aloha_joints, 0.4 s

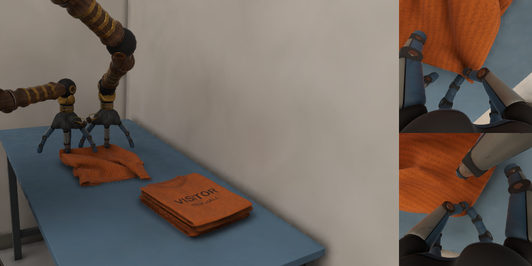R joints -10 61 -109 52 76 -58 14, 612 176 857, 0 0 -100, 55 83 0, 0, tips 0 -2 177, 118 0 176, 0 17 176, -117 0 176. L joints 51 -19 -40 108 -12 -93 43, 436 220 856, 0 0 -100, -56 -83 0, 2, tips 0 4 178, 118 0 176, -1 -17 176, -118 0 176. Torso joints 615. Base. Camera -393 -1308 1489, 71 64 -30, 68 -73 7
[0.898, -0.336, -0.703, 1.882, -0.212, -1.620, 0.748, 0.01, 0.000, 0.004, 0.178, 0.118, 0.000, 0.176, -0.001, -0.017, 0.176, -0.118, 0.000, 0.176, -0.169, 1.069, -1.904, 0.907, 1.328, -1.021, 0.248, 0.00, 0.000, -0.002, 0.177, 0.118, 0.000, 0.176, 0.000, 0.017, 0.176, -0.117, 0.000, 0.176, 0.615, 0.000, 0.000, 0.000]

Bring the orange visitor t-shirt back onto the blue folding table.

[0.898, -0.336, -0.703, 1.882, -0.213, -1.620, 0.747, 0.23, 0.000, 0.032, 0.179, 0.146, 0.000, 0.157, 0.000, -0.031, 0.179, -0.146, 0.000, 0.158, -0.169, 1.069, -1.904, 0.906, 1.328, -1.021, 0.249, 0.22, 0.000, -0.032, 0.179, 0.145, 0.000, 0.158, 0.000, 0.031, 0.179, -0.146, 0.000, 0.158, 0.615, 0.000, 0.000, 0.000]
